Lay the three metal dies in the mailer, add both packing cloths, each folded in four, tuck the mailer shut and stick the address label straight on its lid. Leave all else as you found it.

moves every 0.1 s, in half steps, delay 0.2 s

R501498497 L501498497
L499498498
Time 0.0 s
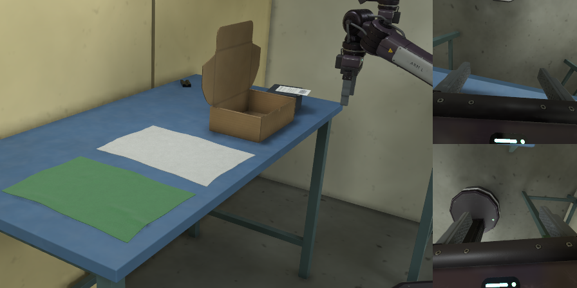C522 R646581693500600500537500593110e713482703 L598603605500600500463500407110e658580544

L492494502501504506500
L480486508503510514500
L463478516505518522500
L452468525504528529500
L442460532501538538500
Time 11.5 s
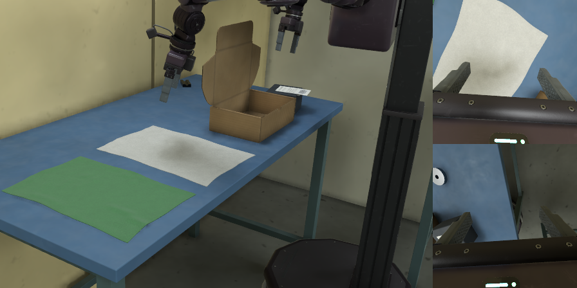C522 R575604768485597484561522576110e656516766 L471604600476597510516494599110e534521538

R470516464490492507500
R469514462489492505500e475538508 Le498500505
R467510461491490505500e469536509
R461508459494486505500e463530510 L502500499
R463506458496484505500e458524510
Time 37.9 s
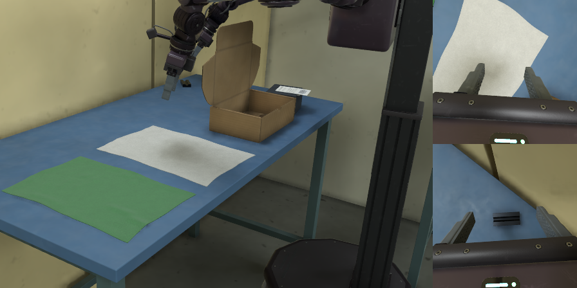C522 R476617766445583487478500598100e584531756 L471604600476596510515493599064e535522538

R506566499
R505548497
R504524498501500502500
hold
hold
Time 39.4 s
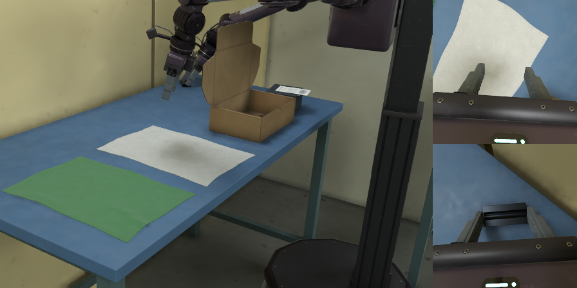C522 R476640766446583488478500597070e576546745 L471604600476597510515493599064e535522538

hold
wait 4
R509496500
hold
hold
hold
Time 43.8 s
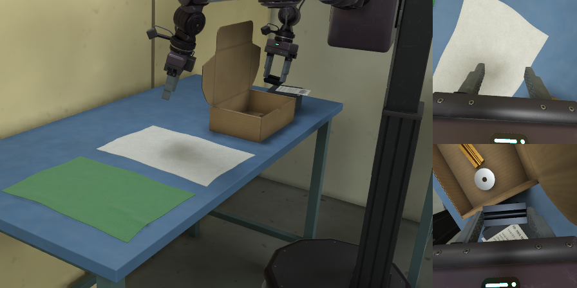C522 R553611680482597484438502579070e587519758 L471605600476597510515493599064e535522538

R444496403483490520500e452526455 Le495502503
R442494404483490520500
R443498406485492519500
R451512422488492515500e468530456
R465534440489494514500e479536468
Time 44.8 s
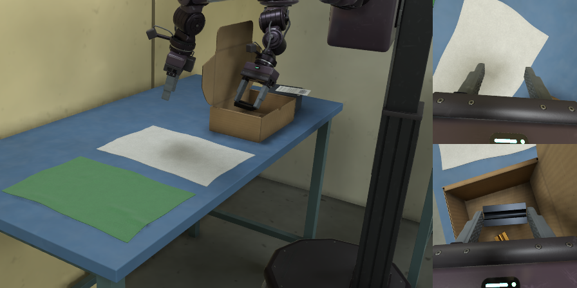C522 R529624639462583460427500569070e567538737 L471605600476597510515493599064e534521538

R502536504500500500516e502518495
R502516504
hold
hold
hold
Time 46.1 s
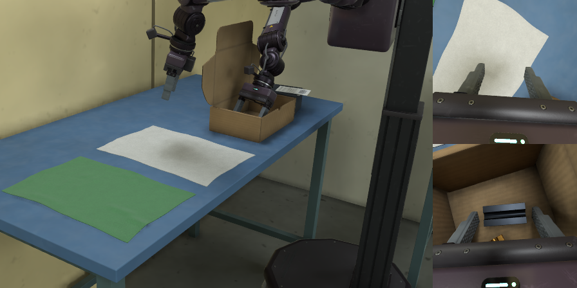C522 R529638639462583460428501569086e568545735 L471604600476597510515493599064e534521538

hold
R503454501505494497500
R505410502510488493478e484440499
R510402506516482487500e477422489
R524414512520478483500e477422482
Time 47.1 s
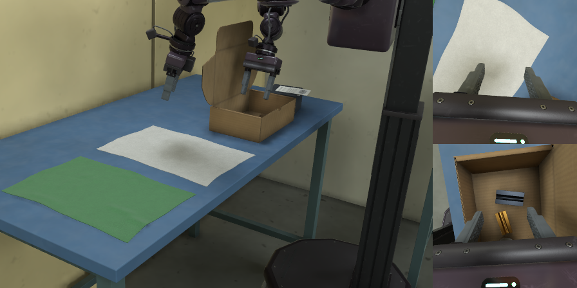C522 R537615645482594472414499552064e564525733 L470605600476597511515493599064e534521538

R591480555527476486500
R594480555528476485500
R586480550526470489500e497450481
R555486533517440494500e499440471
R522496513508410498500e500452478
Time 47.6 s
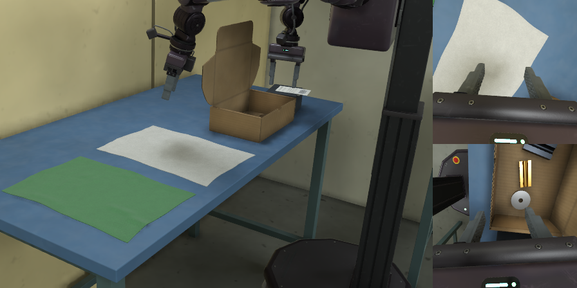C522 R559610658495599490406499533064e564515733 L471604600476597510515493599064e534521538

R506500504502396499500e501472488
R503500501499392498500
R503498501500392500500
R504498503500392500500
R503498501500392500500
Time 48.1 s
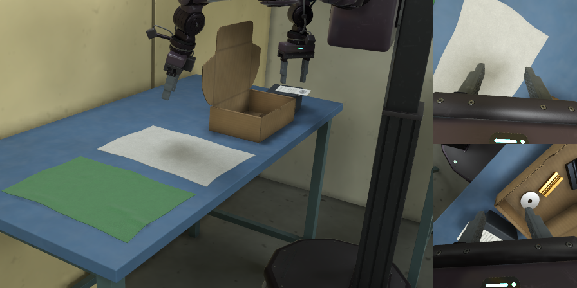C522 R568608663501600500412501453064e564504728 L471604600476597511515493599064e534521538

R503500501498400501500
R503500501498438501500
hold
R503498501500498500500
hold
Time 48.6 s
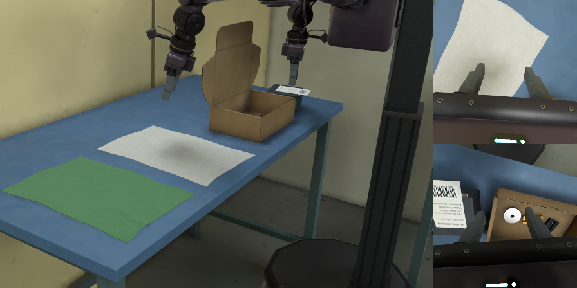C522 R568608663500600500480500402064e565500726 L471604600476597511515493599064e534521538

hold
B500503499
B499508497
B498513495
B498518493
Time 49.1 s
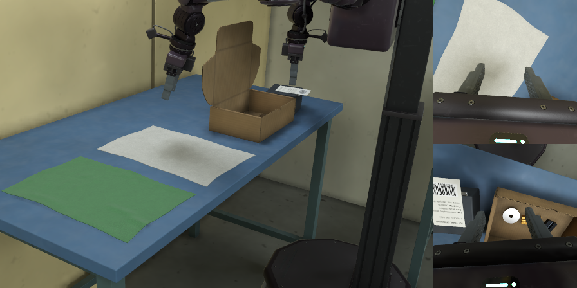C522 R568608663500600500481500402064e565499726 L470604600476597510515493599064e534521538

B498524491
B497529489
B496533487
B496538485
B496542483
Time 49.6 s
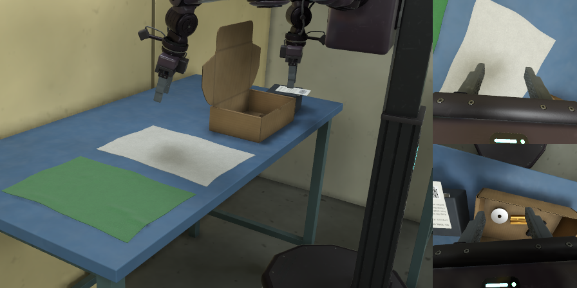C522 R565608653500600500477500403064e564499717 L465604593476597511519493598064e528521530

B496546482
B495549481
B495552480
B495554479
B495556478
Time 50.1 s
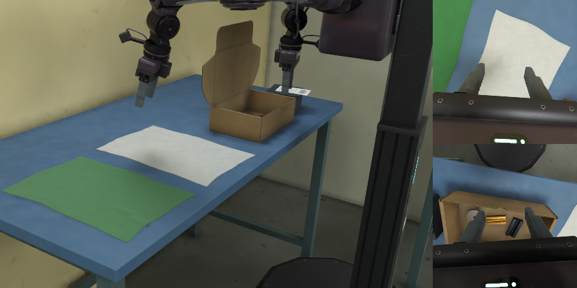C522 R558608633501600500471500404064e562499698 L455605580477597513525493597064e514521514

B494558477
B494559477
B495560476
B495560476
B494559477
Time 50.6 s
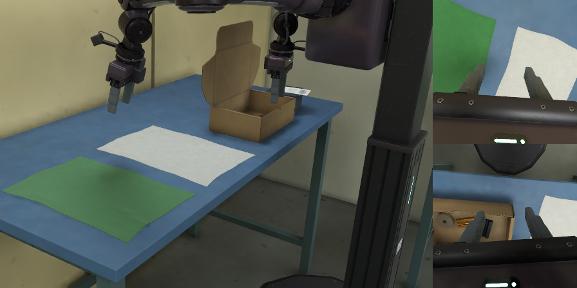C522 R548608608500600500463500407064e557499673 L440604564478597515533493594064e493521494

B494558478
B495557478
B495555478
B495553479
B495550480
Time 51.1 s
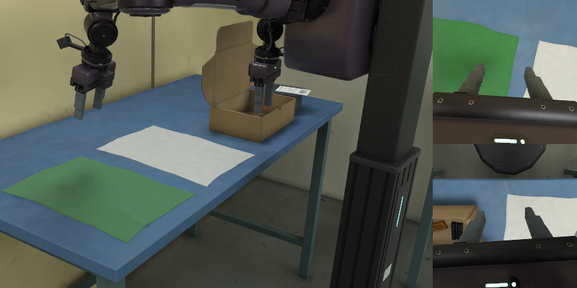C522 R535608585500600500455500411064e550499648 L424604550480596517542493591064e470521475

B495547482
B495544483
B496539485
B497534486
B497530488
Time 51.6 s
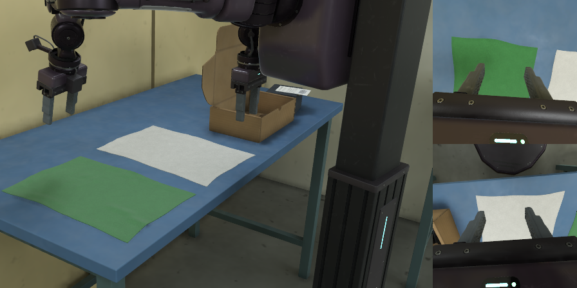C522 R523608566501600500448500414064e542499628 L409605540481597518548493587064e450521461

B497525490
B498520492
B499515494
B499510496
B499505498
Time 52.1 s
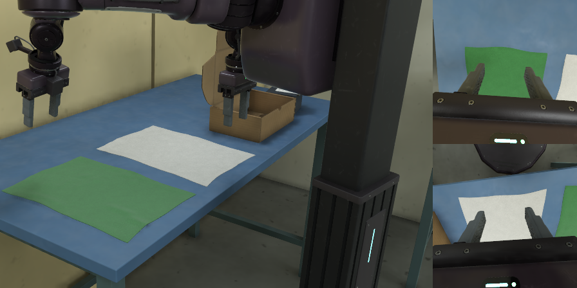C522 R516608557501600500445500416064e537499617 L402605535482597519551493586064e437521454

hold
hold
hold
hold
hold
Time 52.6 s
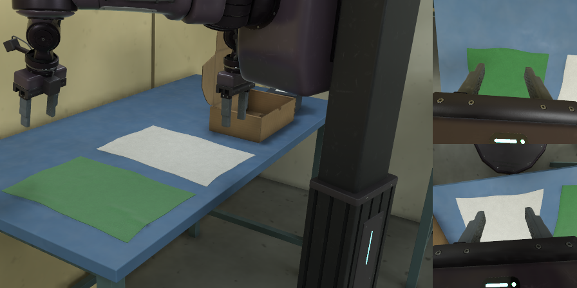C522 R515608555500600500445500417064e536499615 L401604534482596519552493585064e435521453

R481500523 L530500536496500497500
R462502549 L559502575495502494500
R455502561500498500500 L572502596493502495500
R458502558 L571504594492502493500
R474500533 L568502589492502493500e484492605
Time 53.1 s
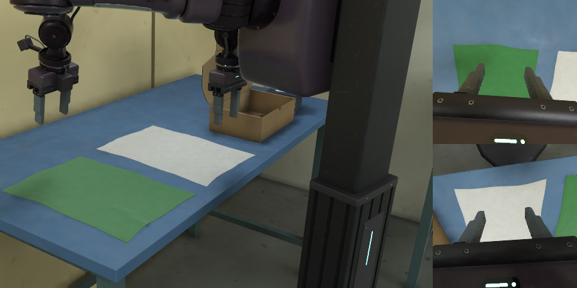C522 R509608562501600500445500417064e539499617 L408605544485597517552494585064e432520460

R492500506501500502500 L568502584493500495500e492492607
L570502583495500494500e501496612
L571504585494502492500e511488613
L568502589492502493500e522480617
R504498503 L566502590493502495500e533476618
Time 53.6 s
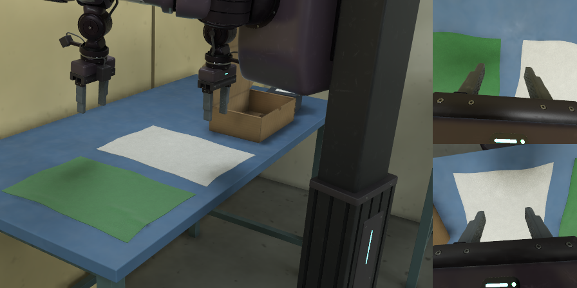C522 R504608568500600500445500416064e540499618 L426606569491599509553496585064e429519489

L568502589495502494500e541484611
L569502586495502494500e551490609
L568504584492502493500e563498609
L562502581495502494500e566506599
L541500549
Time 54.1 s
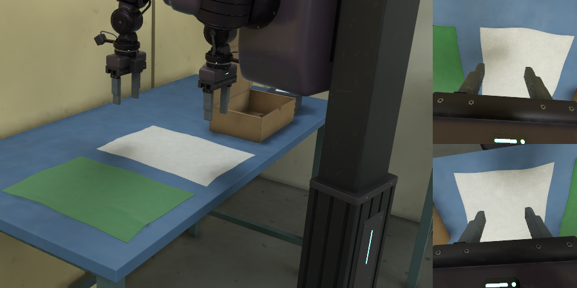C522 R504608568500600500445500416064e541499618 L444608594498600502554499584064e438513519

L514498515500500500500
L501498497
hold
hold
hold
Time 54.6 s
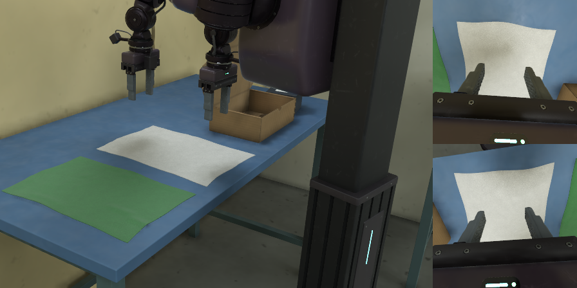C522 R504608568500600500445500416064e541499618 L451608603500600500555500584064e447514533

R503540501 L503538501
R503578501e471548497 L503578501
R503594501e471554497 L503596501
R501590502 L502590504500502500500
R503584501 L503584501
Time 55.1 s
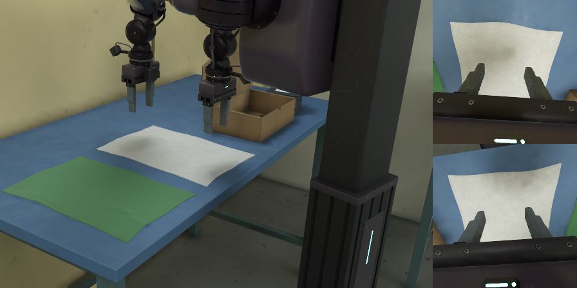C522 R504619568500600500445500416064e538505618 L451619603500600500554500584064e448519534

R503576501 L505574502
R504562500e495558503 L504562498
R504546498e505556509 L502546499
R502526499 L502526499
hold
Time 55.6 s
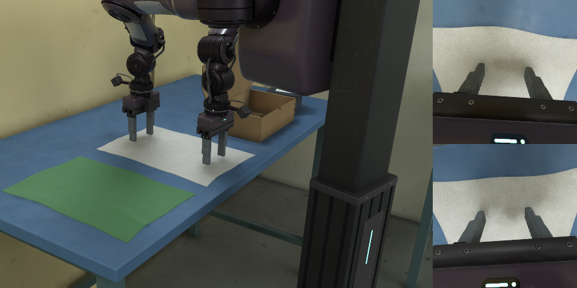C522 R504639569500600500445500416064e532521617 L451639604500600499555500583064e453533539

R498504501 L499498498
hold
hold
hold
hold
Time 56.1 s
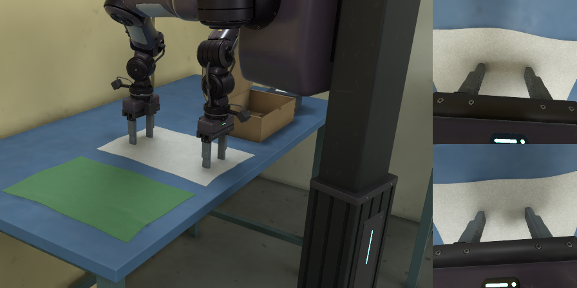C522 R504642569500600500445500416064e533524617 L451642604500600500555500583064e454535539

L501500497
R502502499 L501502497
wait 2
R502502499500500500490 L501502497500500500490
R502502499500500500490 L501502497500500500490
R502502499500500500490 L501502497500500500490
hold
R502502499500500500490 L501502497500500500490
R502502499500500500490 L501502497500500500490
R502502499500500500490 L503502496500500500490
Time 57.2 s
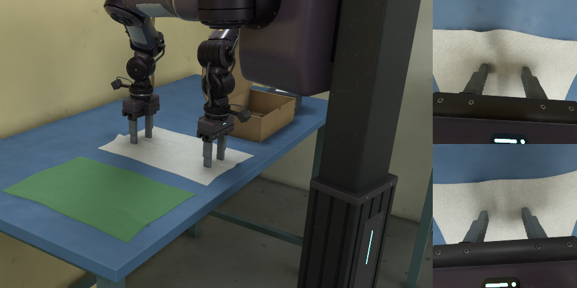C522 R504642569500600500445500416054e533524617 L451642604500600500555500583054e454535539

R502502499500500500490 L503502496500500500490
L501502497500500500490
R502502499500500500490 L501502497500500500490
R502502499500500500490 L501502497500500500490
R501502497500500500490 L503502496500500500490
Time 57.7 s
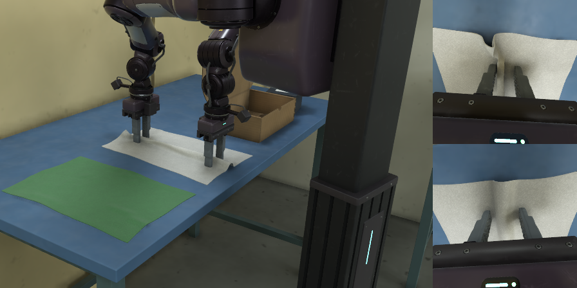C522 R505642569500600500445500416044e533524617 L451642604500600500555500583028e454535539

R501502497500500500490 L503502496500500500491
R502502499500500500490 L501502497500500500492
R502502499500500500490 L501502497500500500495
R502502499500500500492 L501502497500500500495
R502502499500500500493
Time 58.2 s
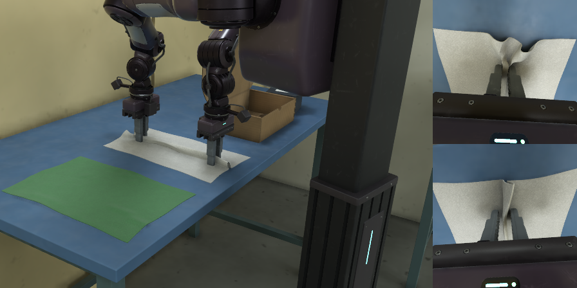C522 R504642569500600500446500416015e533524617 L451642604500600500555500583010e454535539

R502502499500500500495
hold
hold
hold
hold
hold
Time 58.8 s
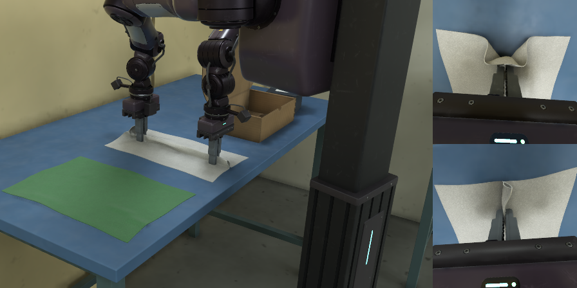C522 R504642569500600500446500416002e533524617 L451642604500600500555500583003e454535539

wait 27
R502500499 L501500497
R502498499 L501496497
R502496499
hold
L504496498
hold
hold
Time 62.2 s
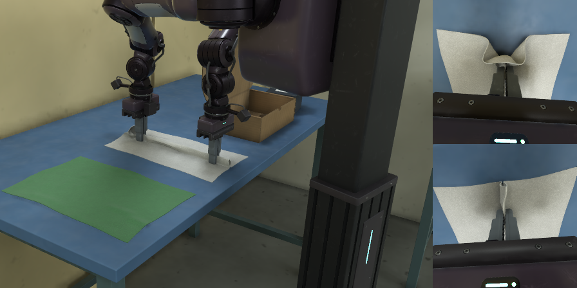C522 R504641569500600500446500416002e533524617 L451642604500600500555500583003e453534539

hold
hold
R500498496
hold
R501500497
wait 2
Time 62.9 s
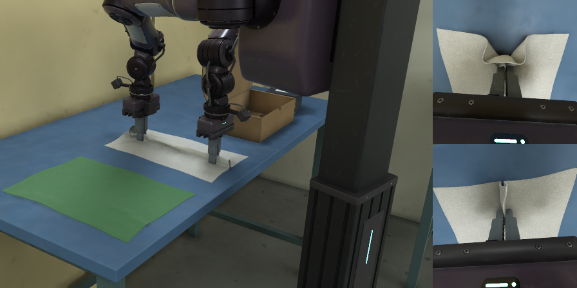C522 R504641568500600500446500416002e533524617 L451641604500600500555500583003e453534539

R504470503 L504470500
R506442508500502500500 L506442504
R508426512 L508424507
R510422511 L513420509
R510420511 L512418510
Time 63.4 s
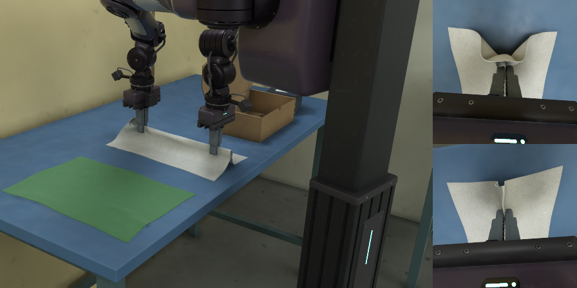C522 R505633570499600500445500417002e535520619 L452633605500600500555500583003e452530538

R510424511 L510424511
R507452505 L505452506
R503484501
hold
hold
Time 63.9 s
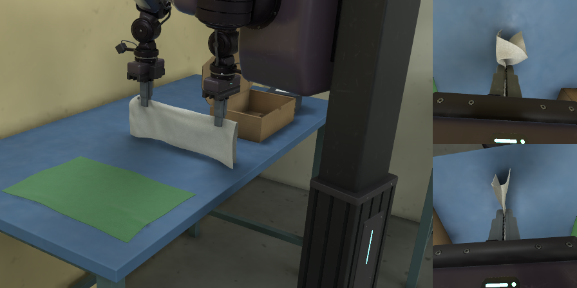C522 R507616572499600500445500417002e543507623 L454616608500600500555500583003e452520538

hold
L503498496
R501504493 L501502493
R489520479e470514481 L489518479
R476534463e453524470 L476534463
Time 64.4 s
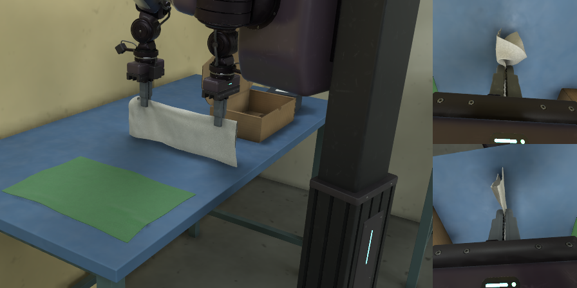C522 R507616572500600500445500417002e543507623 L454616608500600500555500583003e452520538

R471540456 L470542455
R470542455 L472542454
R474542457 L475540456
R476542458 L476542458
R477542460 L476544458
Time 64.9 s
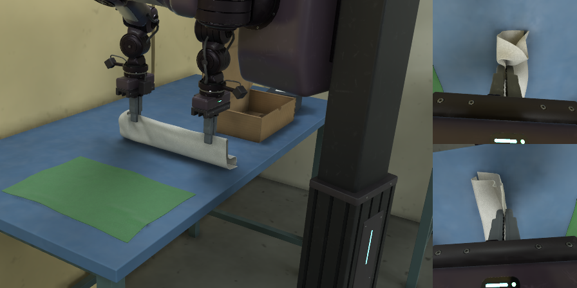C522 R500626562500600500445500417002e532514616 L447626598500600500555500583003e445524532

R475544461 L476544458
R475544461 L476544458e488516486
R479540464500500500528e476542467 L477538464500500500527e493514486
R488524477e488528481 L489522479
Re498510496
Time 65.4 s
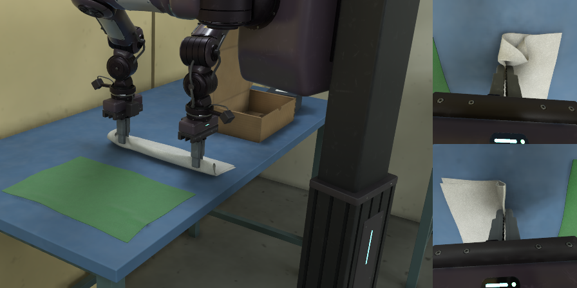C522 R493637553500600500445500417002e522525605 L441637588500600500555500583003e440529524

hold
hold
hold
hold
hold
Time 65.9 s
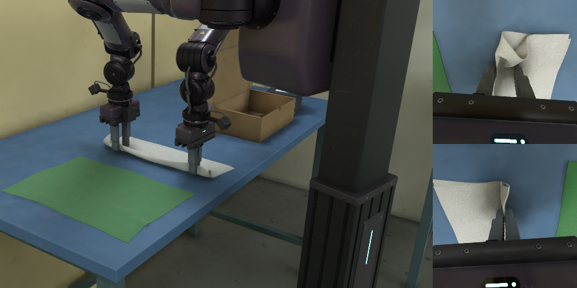C522 R492641550500600500445500417004e521528602 L439641585500600500555500583030e439530523

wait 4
L502498499
hold
R503498501
hold
hold
R501496497 L500496496
R489482479e497514495 L488482477
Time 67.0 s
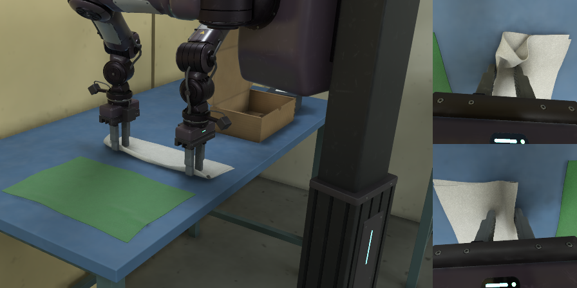C522 R492640550500600500445500417030e521528603 L439640585500600500555500583030e439530523

R477462460e494516488 L477460460
R482440469e493486490 L481434463
R492424493500502500500e502462508 L494416474
R490432528500508500500 L497428454
R480452557500516500500e521456532 L493448425
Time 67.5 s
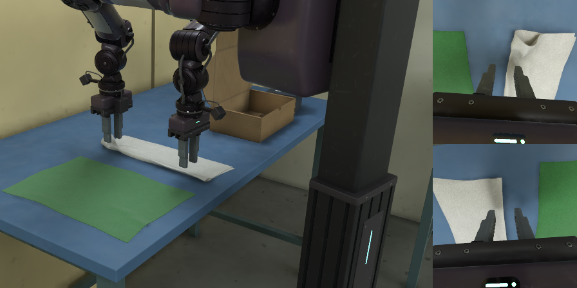C522 R488631544500600500445500417030e520528601 L435630578500600501555499583030e435524515

R469466572500522500500 L488464407
R464470575500524500540 L486466402
R465476576500524500540 L487466399
R466480578500522500540 L488464403498498501534
R467484580500522500540 L489462404498496501500
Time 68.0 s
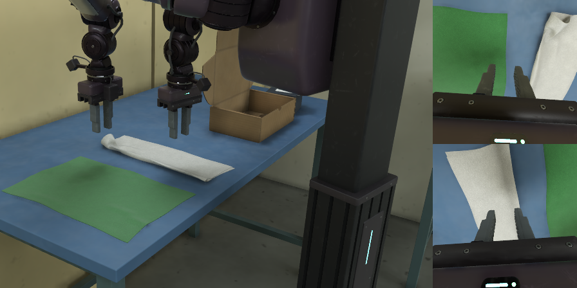C522 R480619561500600500431500428030e525519609 L432617556500600501555499583030e430515493

R469488576501530502531 L489460404500494500500
R482492548501558502500 L489458404499494498500
R496496513500590500500e501510502 L490462411497494499500
R502500499500604500500e495502496 L494476445e517502449
R502500499503606501500e495496494 Le503496489
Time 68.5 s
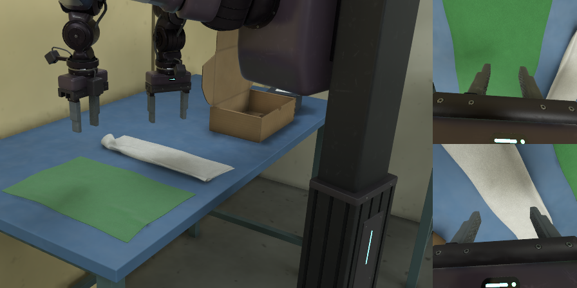C522 R472616578500600500408500461080e530518614 L428606530500600501552499586052e432514463

R503500501500606500500e495500494
R504500503500600500500e495500496
R503498501500562500500
R504498498500522500500
hold
